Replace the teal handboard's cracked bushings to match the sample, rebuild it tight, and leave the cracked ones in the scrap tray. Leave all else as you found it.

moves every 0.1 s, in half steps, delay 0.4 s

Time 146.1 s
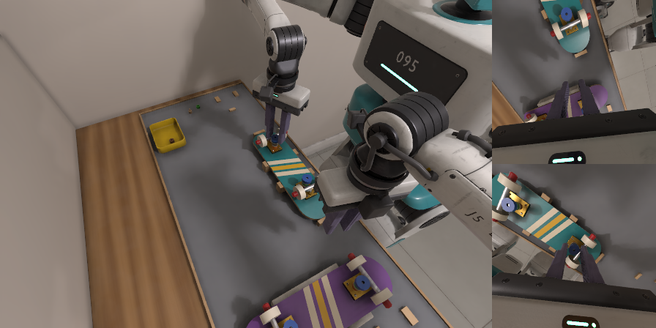C553 R522627371500600500431500572029e506549444 L545615298500600500598500520024e587559237

R502500500500612500500
R500500500500610500500
R500500500498610500500
R500500500498612500500e504486500
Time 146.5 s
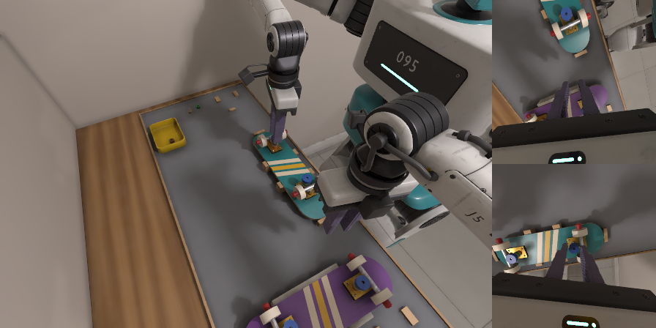C553 R522625371500600500509500600029e507546443 L545615298500600500598500520024e587559237

R500500500500612500500
R500500500500610500500
R500500500498610500500e506486500
R500500500498612500500
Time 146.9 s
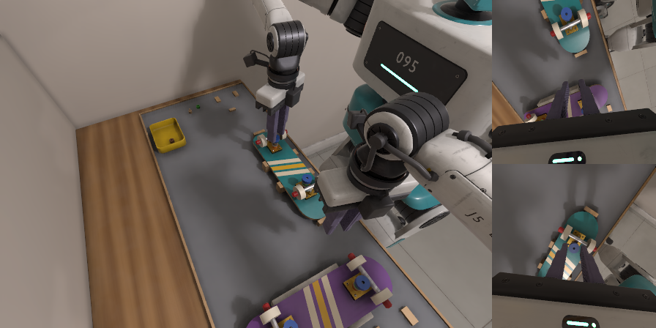C553 R522625371500600500581500559029e507544443 L545615299500600500598500520024e587559237

R500502500500612500500
R500504500500610500500e505484492
R500508500500610500500
R500512500500610500500
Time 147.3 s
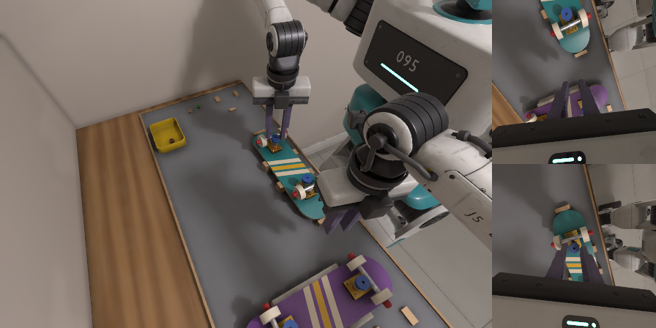C553 R522625371500600500597500477029e508541443 L545615298500600500598500519024e587559237

R500510500500612500500e505486492
R500504500500612502500e507480492
R500500500500584502471
R500500500500540500500
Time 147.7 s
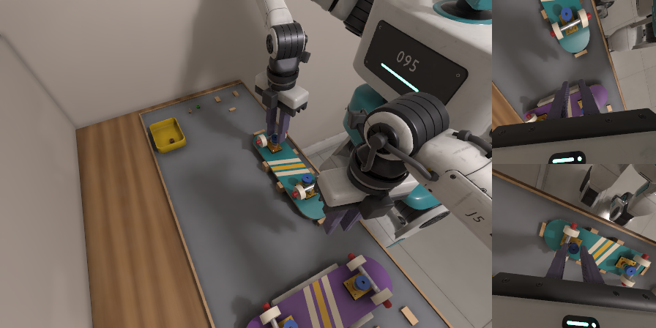C553 R522627371500600500547500412029e509538442 L545615298500600500598500520024e587559237

hold
hold
hold
hold
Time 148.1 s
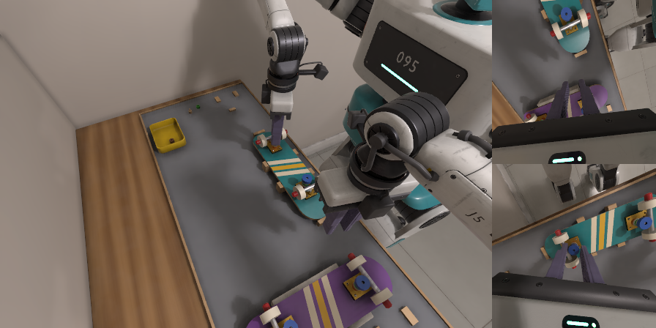C553 R522628371500600500488500401029e510536441 L545615298500600500598500520024e587559237

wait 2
R500500500500476500500
R500500500500448500500
R500500500500422500500
R500500500500400500500e496512504
R500500500500390500500
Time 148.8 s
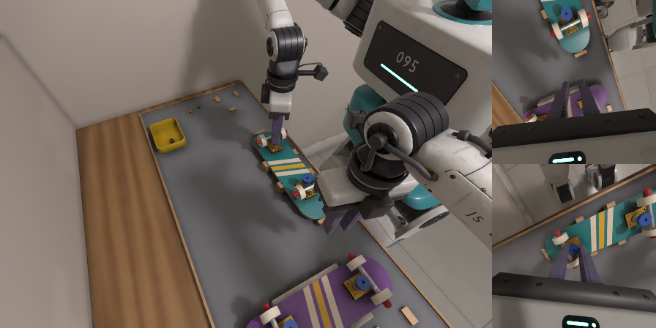C553 R522628371500600500491500400022e509536441 L545615298500600500598500520024e587559237

R500500500500390500500
R500500500500390500500e498510502
R500500500502388500500
R500500500502388500500
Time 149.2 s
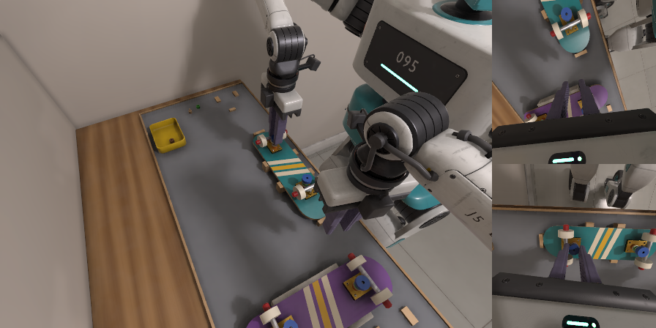C553 R522628371500600500553500415022e508539442 L545615298500600500598500520024e587559237

R500500500500390500500
R500500500500390500500e498510502
R500500500500388500500
R500500500500388500500
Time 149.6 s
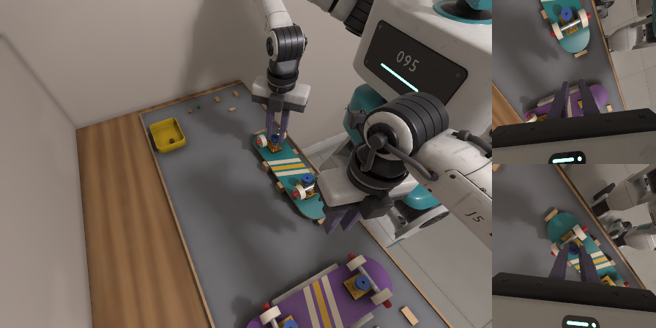C553 R522628371500600500599500485022e508542442 L545615298500600500598500520024e587559237

R500500500502388500500e498506500
R500500500502388500500
R500500500502390500500
R500500500502390500500
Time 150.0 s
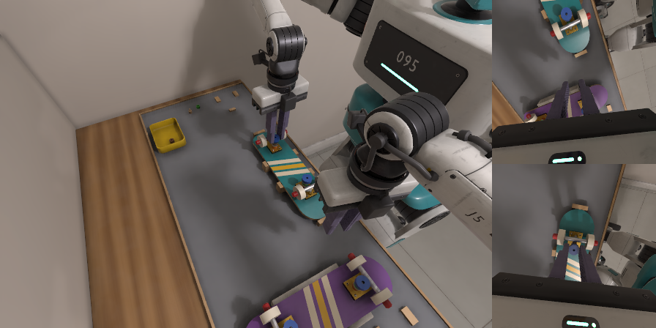C553 R522628371500600500577500564022e507545443 L545615298500600500598500520024e587559237

R500500500502388500500e496508498
R500500500502388500500
R502500500502392500500e498502498
R500500500502414500500
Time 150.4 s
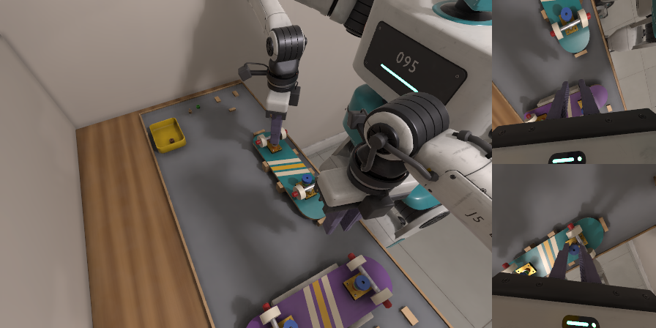C553 R522628371500600500502500600022e506548444 L545615299500600500598500520024e587559237

R500500500502438500515
R500500500500466500507
hold
hold
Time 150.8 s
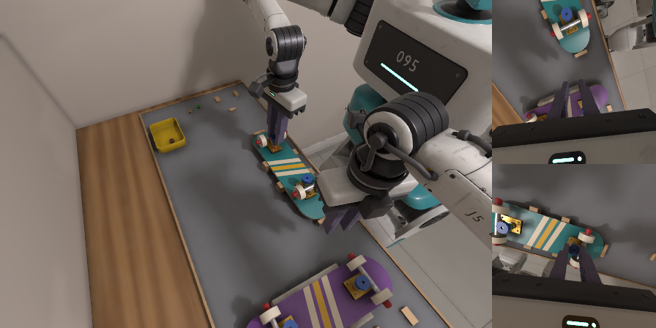C553 R522628371500600500428500569022e506549444 L545615299500600500598500519024e587559237

hold
hold
hold
hold
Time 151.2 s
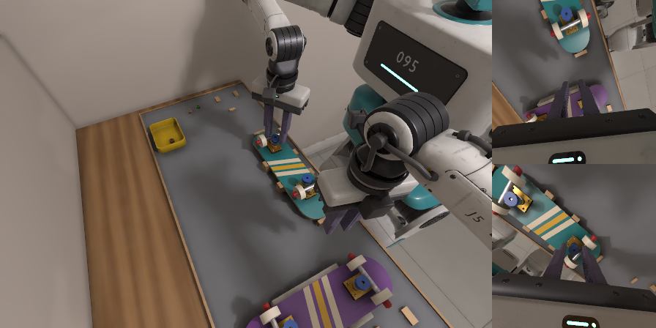C553 R522628371500600500415500553037e506550444 L545615298500600500598500520024e587559237

R500498500500508500500
R500494500500546500500
R500490500500588500500e504482498
R500490500500608500500
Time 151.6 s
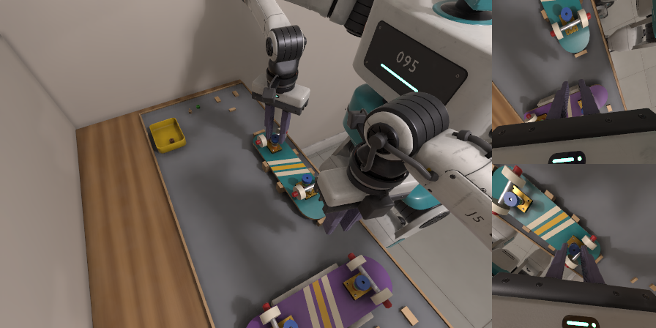C553 R522628371500600500415500553029e506549444 L545615298500600500598500520024e587559237

R500492500500612500500
R500496500500612500500
R500498500500610500500e504484498
R500500500500610500500
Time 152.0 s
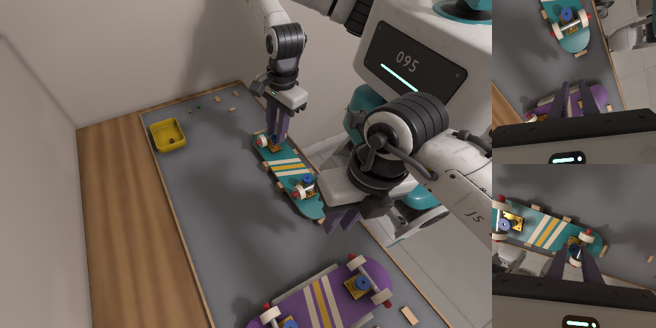C553 R522626371500600500457500590029e507547444 L545615298500600500598500520024e587559237

R500500500500612500500
R500500500500612500500e504484498
R500500500500610500500
R500500500498610500500
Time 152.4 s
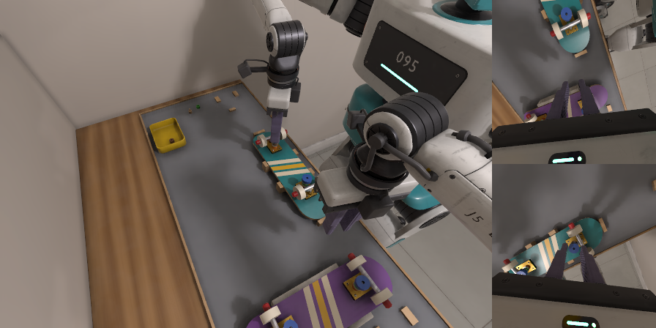C553 R522625371500600500539500592029e507544443 L545615298500600500598500520024e587559237

R500500500498612500500
R500500500500612500500e504482496
R500500500500610500500
R500504500500610502500
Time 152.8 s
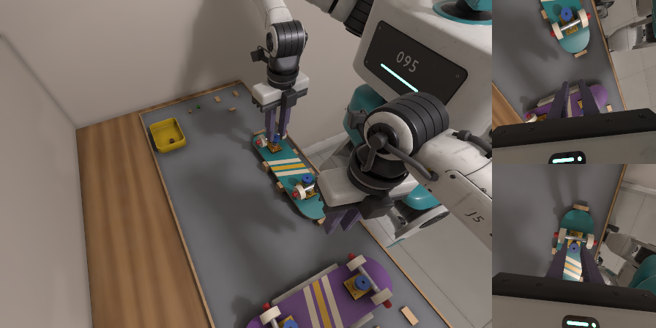C553 R522625371500600500595500531029e508541443 L545615298500600500598500520024e587559237

R500508500500612500500e505484492
R500510500500612500500e505482492
R500510500500610500500e505486492
R500506500500610500500e504486494
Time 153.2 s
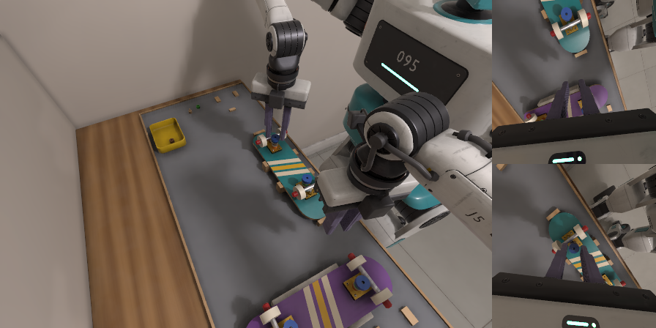C553 R522626371500600500585500448029e509538442 L545615298500600500598500520024e587559237

R500502500500604500471
R500500500500564500500
hold
R500500500500502500500
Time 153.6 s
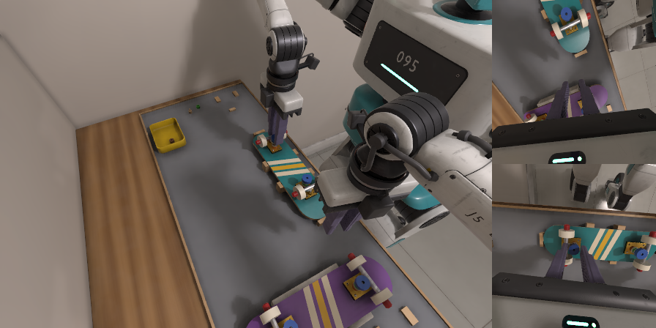C553 R522628371500600500517500401029e510535441 L545615298500600500598500520024e587559237

hold
hold
R500500500500494502500
R500500500500470502500
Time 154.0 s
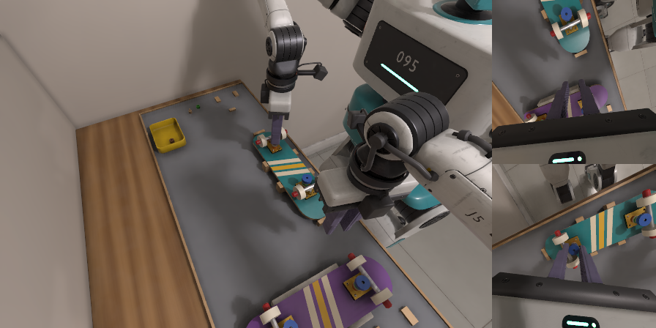C553 R522628371500600500488500401024e510534440 L545615298500600500598500520024e587559237

R500500500500440500500
R500500500500414500500e498508504
R500500500500398500500
R500500500500390500500
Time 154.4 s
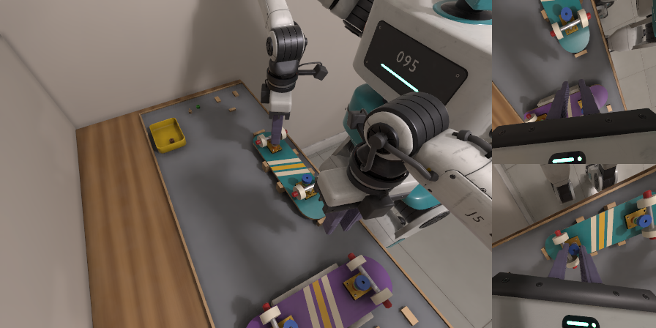C553 R522628371500600500498500400024e510534440 L545615298500600500598500520024e587559237

R500500500500388500500
R500500500502388500500e496510502
R500500500502388500500
R500500500502388500500
